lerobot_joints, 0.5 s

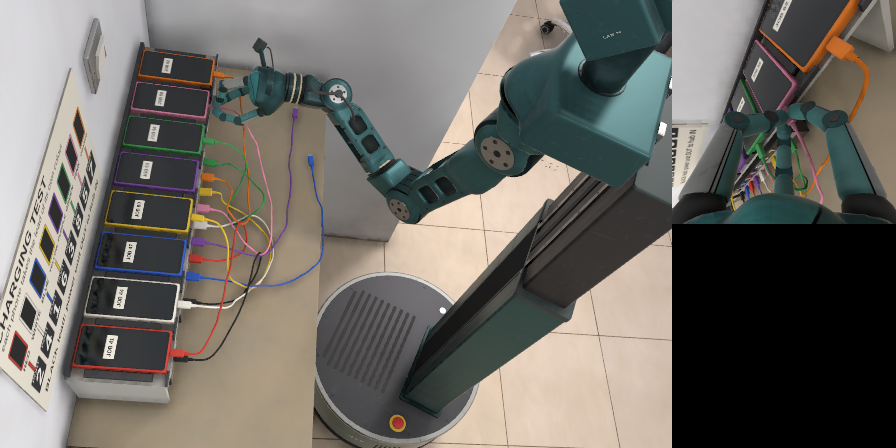R joints 18 11 106 -108 46 -58, 622 -11 144, 76 35 -54, -49 -23 -84, 3, tips 0 -3 147, 12 7 152, -11 6 152. Torso joints 663. Base. Camera 205 733 1228, 7 -49 -87, -89 -41 17
{"j1.pos": 18.1, "j2.pos": 11.4, "j3.pos": 105.9, "j4.pos": -108.1, "j5.pos": 45.7, "j6.pos": -58.5, "grip.pos": 2, "thumb_x.pos": 0.0, "thumb_y.pos": -3.0, "thumb_z.pos": 146.7, "index_x.pos": 12.5, "index_y.pos": 7.2, "index_z.pos": 151.8, "middle_x.pos": -11.0, "middle_y.pos": 6.4, "middle_z.pos": 152.4, "t1.pos": 663.3, "forward.pos": 0.0, "left.pos": 0.0, "turn_left.pos": 0.0}

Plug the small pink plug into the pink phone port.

{"j1.pos": 17.8, "j2.pos": 11.1, "j3.pos": 106.5, "j4.pos": -108.5, "j5.pos": 45.5, "j6.pos": -58.1, "grip.pos": 0, "thumb_x.pos": 0.0, "thumb_y.pos": -2.7, "thumb_z.pos": 146.6, "index_x.pos": -2.3, "index_y.pos": -1.7, "index_z.pos": 142.9, "middle_x.pos": 3.9, "middle_y.pos": -2.0, "middle_z.pos": 143.5, "t1.pos": 663.3, "forward.pos": -0.1, "left.pos": 0.0, "turn_left.pos": 0.0}
